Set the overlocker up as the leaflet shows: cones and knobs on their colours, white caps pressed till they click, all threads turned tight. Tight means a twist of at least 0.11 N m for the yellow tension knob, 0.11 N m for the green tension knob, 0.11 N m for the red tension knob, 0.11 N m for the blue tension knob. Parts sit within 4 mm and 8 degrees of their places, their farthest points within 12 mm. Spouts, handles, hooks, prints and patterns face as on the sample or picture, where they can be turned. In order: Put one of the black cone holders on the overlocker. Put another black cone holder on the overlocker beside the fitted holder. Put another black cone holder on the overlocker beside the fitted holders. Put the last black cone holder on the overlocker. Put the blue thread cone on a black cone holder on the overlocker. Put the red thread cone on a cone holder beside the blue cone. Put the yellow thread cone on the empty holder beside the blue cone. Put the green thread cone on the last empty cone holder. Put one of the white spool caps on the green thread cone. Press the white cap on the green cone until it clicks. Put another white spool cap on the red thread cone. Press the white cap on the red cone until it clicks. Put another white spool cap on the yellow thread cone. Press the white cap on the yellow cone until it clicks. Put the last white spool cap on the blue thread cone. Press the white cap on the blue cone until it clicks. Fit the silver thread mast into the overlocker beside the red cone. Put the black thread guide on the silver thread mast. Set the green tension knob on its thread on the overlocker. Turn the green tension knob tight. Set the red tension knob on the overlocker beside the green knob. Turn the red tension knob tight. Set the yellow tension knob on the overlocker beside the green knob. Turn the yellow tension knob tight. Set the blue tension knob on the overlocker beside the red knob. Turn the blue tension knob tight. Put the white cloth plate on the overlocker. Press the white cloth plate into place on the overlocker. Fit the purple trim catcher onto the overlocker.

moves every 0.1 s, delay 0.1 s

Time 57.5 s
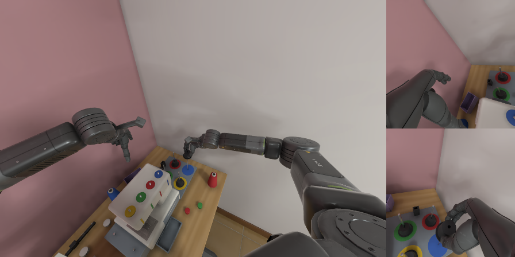C540 R492646372466593488468500595029t515522624i524565626m507567625r490542556l478541551e587586321 L434599340500600500533500406096t515512623i523394624m506394625r490460566l479461559e381564267

hold
hold
R500499498
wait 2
R499499499
hold
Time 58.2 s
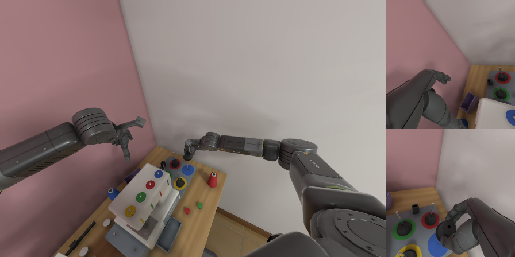C540 R492649372466593489468500595029t515522624i524565626m507567625r490542556l478541551e586587321 L434599340500600500533500406096t515512623i523394624m506394625r490460566l479461559e381564267

R499499498
hold
hold
hold
R500501500500500499500
R499504501500500498500
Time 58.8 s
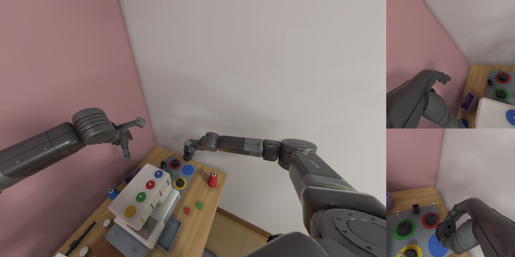C540 R492649372466593489468500595029t515522624i524565626m507567625r490542556l478541551e586587321 L434599340500600500533500406096t515512623i523394624m506394625r490460566l479461559e381564267

R499508501
R500514500t502516497i499493498m499493498r499501499l500501500
R500526499
R500536499
R500543499
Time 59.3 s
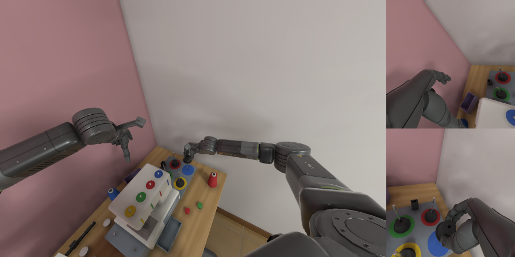C540 R492661372468594488467501595029t516522625i524566626m506567626r490543556l478542551e582593320 L434599340500600500533500406096t515512623i523394624m506394625r490460566l479461559e381564267

R500544499
R500541499
R500534499
R500522499
R500512498
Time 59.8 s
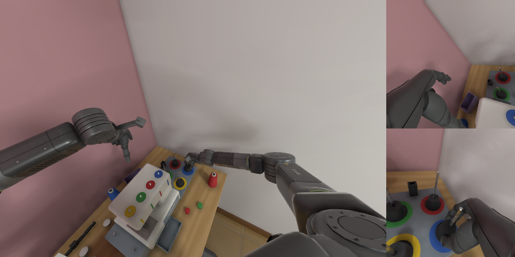C540 R491682372468594488467501595029t516522625i524566626m506567626r490543556l478542551e575602317 L434599340500600500533500406096t515512623i523394624m506394625r490460566l479461559e381564267

R500504499
hold
hold
Rt500515497
Rt500511497i499494498m500495498 L499500499t500497501i501506501m500503500
Rt500504499i500498499m500498499 L495507497500503500500t500492501i501511501m500508500
